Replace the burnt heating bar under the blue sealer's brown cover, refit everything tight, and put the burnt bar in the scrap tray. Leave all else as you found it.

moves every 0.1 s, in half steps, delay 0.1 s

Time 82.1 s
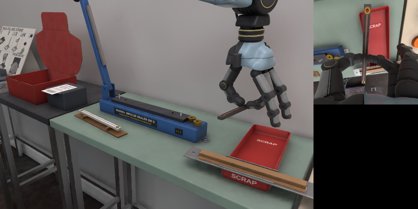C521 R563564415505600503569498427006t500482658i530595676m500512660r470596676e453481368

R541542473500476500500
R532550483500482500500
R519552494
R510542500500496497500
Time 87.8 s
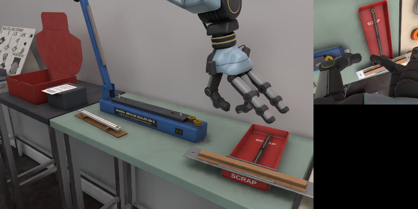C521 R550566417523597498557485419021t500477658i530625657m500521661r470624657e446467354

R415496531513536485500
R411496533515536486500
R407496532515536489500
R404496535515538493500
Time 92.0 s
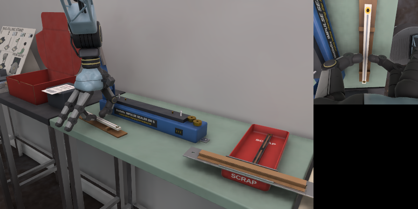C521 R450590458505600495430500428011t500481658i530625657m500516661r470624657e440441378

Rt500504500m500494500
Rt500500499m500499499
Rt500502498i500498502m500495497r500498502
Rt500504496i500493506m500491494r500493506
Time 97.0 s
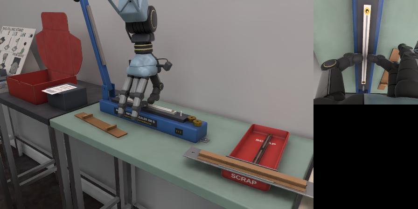C521 R492579462506600496438500421009t500481659i530598675m500513661r470598676e445451375

Rt500493500i500514492m500508500r500514492
Rt500496500i500515491r500520487
Rt500499499i500513491r500519487
Ri500509493r500513490
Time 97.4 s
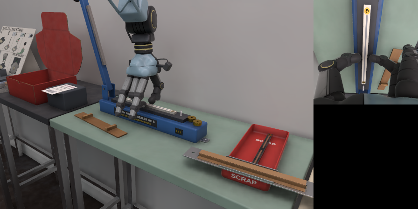C521 R492579462506600496438500421022t500476658i530612668m500521661r470615665e445451375

Ri500510492r500509493
Rt500501500i500510492r500506495
hold
Ri500504496
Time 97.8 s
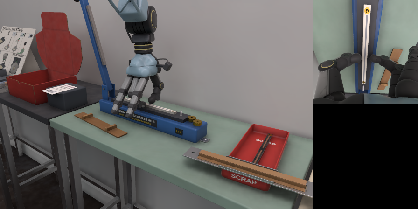C521 R492579462506600496438500421021t500476658i530623659m500521661r470624658e445451375

Rr500501499
hold
R498488499t500498500m500502499
R498470499
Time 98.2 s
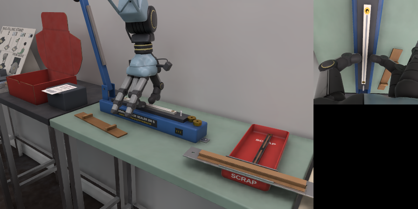C521 R492578462506600496438500421022t500477658i530624657m500521660r470624657e444450375

R507454490500500497500
R518452474501500491500e479470471
R533458450503498485500
R543470428502498480500
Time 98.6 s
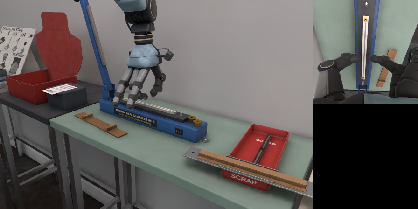C521 R496569456511599497439504421025t500475658i530624657m500523660r470625657e440444369

R553480418503498475500
R557490413504498473500
R560492408504498473500
R558494407503500475500e470482449
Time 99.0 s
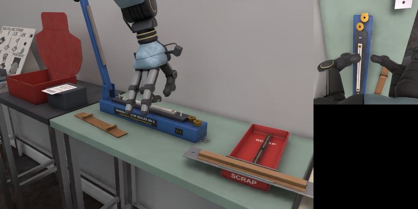C521 R507566441527596499441516420025t500475658i530624657m500523660r470625657e434438361

R560494408501500478500e476492454
R560498408496498485500e484500460
R563498410494498491500e491510464
R562502412494500498500e497520463
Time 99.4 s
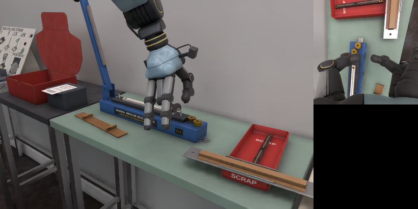C521 R521565419540592498445522419025t500475658i530624657m500523660r470625657e429437349

R563504410495500504500e504532463
R565504408495500511500e509544463
R565506408495498518500
R566506410495498524500
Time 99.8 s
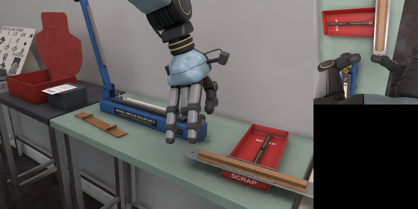C521 R535566400532594495444515418025t500475658i530624657m500523660r470625657e431446341

R563510415495498524500
R558518421497500522500
R550528432497500518500
R540540447497500515500
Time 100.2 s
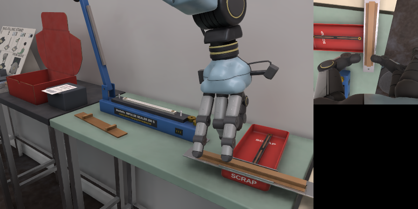C521 R546569385518598494443505418025t500475658i530624657m500523660r470625657e436458340

R526546467496500509500
R514546483
R506532492497500500500
R500516497
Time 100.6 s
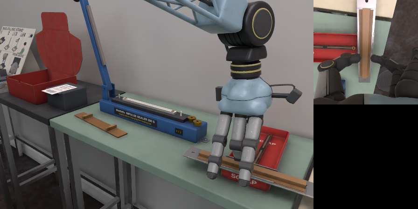C521 R550578378511599492443500418025t500475658i530624657m500523660r470625657e441470342

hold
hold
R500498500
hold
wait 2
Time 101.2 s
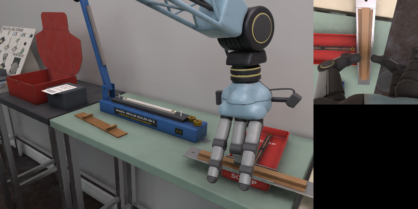C521 R551579378511599492443500418025t500475658i530624657m500523660r470625657e442471343

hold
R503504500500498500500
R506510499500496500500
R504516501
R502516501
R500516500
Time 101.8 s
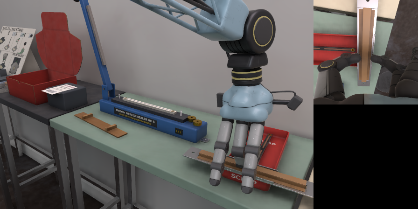C521 R551581378511599492445499417025t500475658i530624657m500523660r470625657e443472343

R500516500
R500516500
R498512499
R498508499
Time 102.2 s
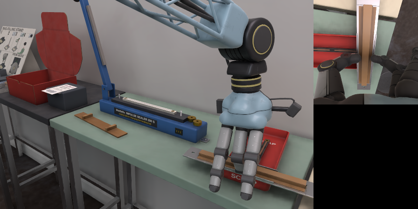C521 R551585378511599492445499417025t500475658i530624657m500523660r470625657e443475343

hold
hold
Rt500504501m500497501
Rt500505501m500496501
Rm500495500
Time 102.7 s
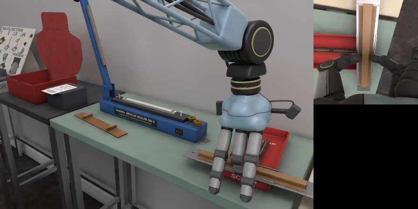C521 R551585378512599492445500417022t500476657i530624657m500522660r470625657e443475343

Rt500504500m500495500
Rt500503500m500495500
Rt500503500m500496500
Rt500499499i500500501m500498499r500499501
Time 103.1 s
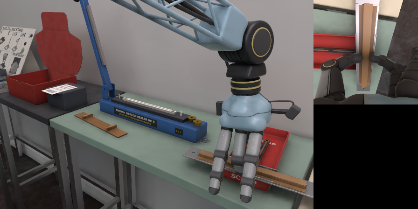C521 R551585378512599492445500417013t500481658i530624657m500517660r470625657e443475343

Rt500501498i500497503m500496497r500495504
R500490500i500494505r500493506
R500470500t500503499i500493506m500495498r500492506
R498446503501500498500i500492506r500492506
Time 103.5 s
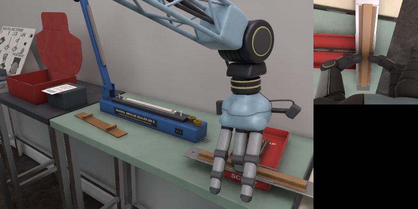C521 R551583378511599492445499417012t500480657i530620661m500516659r470618662e443474343

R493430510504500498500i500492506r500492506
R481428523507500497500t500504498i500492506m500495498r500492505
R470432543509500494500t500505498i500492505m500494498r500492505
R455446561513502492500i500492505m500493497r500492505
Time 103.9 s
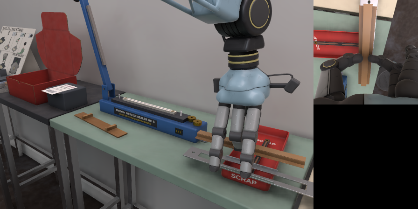C521 R549571382514599495445503417012t500480657i530612667m500516659r470610668e440466341

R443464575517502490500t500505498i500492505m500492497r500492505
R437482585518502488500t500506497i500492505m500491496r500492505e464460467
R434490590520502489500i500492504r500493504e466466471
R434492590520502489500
